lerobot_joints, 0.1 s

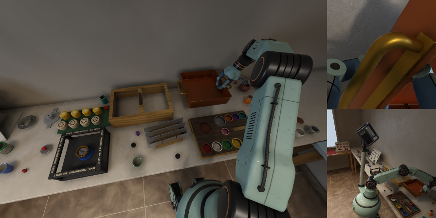R joints 31 51 57 22 78 -129, 547 -252 102, -1 35 -94, 0 94 35, 0, tips 0 -12 146, 4 2 145, -5 2 145. Torso joints 275. Base. Head -10 55. Camera 45 197 674, 57 -10 -82, -17 -98 0
{"j1.pos": 31.2, "j2.pos": 51.0, "j3.pos": 56.9, "j4.pos": 21.8, "j5.pos": 77.7, "j6.pos": -128.7, "grip.pos": 0, "thumb_x.pos": 0.0, "thumb_y.pos": -12.1, "thumb_z.pos": 146.3, "index_x.pos": 4.1, "index_y.pos": 1.8, "index_z.pos": 144.9, "middle_x.pos": -5.2, "middle_y.pos": 1.7, "middle_z.pos": 145.0, "t1.pos": 274.8, "forward.pos": 0.0, "left.pos": 0.0, "turn_left.pos": 0.0, "pan.pos": -10.0, "tilt.pos": 54.9}

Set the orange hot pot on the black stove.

{"j1.pos": 32.2, "j2.pos": 50.4, "j3.pos": 53.7, "j4.pos": 23.4, "j5.pos": 83.1, "j6.pos": -128.4, "grip.pos": 31, "thumb_x.pos": 0.0, "thumb_y.pos": 21.1, "thumb_z.pos": 122.6, "index_x.pos": -29.8, "index_y.pos": -17.1, "index_z.pos": 108.0, "middle_x.pos": 29.9, "middle_y.pos": -17.2, "middle_z.pos": 108.1, "t1.pos": 275.1, "forward.pos": 0.0, "left.pos": 0.1, "turn_left.pos": 0.0, "pan.pos": -9.9, "tilt.pos": 55.0}
